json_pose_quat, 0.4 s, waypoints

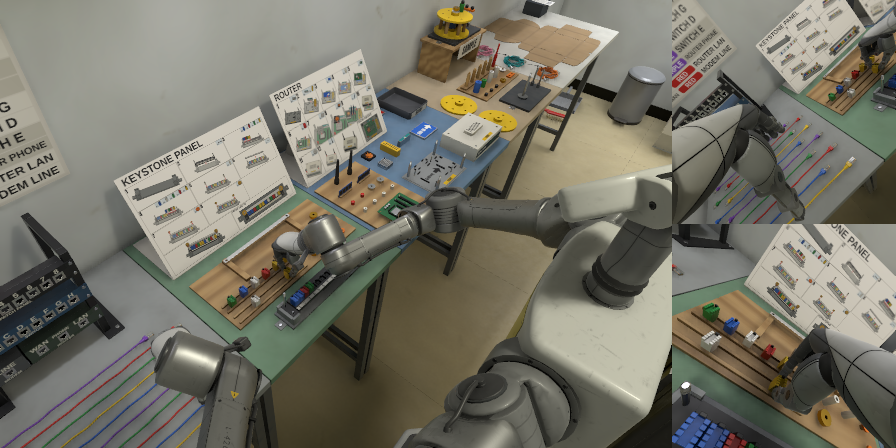R 682 18 40, 0 0 -100, 100 1 0, 6, tips 16 34 134, 18 65 135, 7 48 71, -11 45 62. L 563 397 191, -1 0 -100, -98 20 0, 104, tips 9 10 133, 25 -112 135, 6 -113 135, -11 -113 131. Base. Camera 122 562 995, 43 -57 -71, -77 -64 5
{"right": {"position": [0.682, 0.018, 0.040], "rotation": [0.002, 0.704, 0.710, -0.001], "gripper": 0.006, "thumb": [0.016, 0.034, 0.134], "index": [0.018, 0.065, 0.135], "middle": [0.007, 0.048, 0.071], "ring": [-0.011, 0.045, 0.062]}, "left": {"position": [0.563, 0.397, 0.191], "rotation": [0.003, 0.630, -0.776, -0.001], "gripper": 0.104, "thumb": [0.009, 0.010, 0.133], "index": [0.025, -0.112, 0.135], "middle": [0.006, -0.113, 0.135], "ring": [-0.011, -0.113, 0.131]}, "base": [0.000, 0.000, 0.000]}

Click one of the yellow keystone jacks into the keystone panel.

{"right": {"position": [0.660, 0.016, 0.096], "gripper": 0.000, "thumb": [0.020, 0.065, 0.121], "index": [0.024, 0.032, 0.119], "middle": [0.007, 0.049, 0.068], "ring": [-0.011, 0.045, 0.061]}, "left": {"position": [0.562, 0.398, 0.191], "rotation": [-0.001, 0.630, -0.776, 0.002]}, "base": [0.000, 0.000, 0.001]}
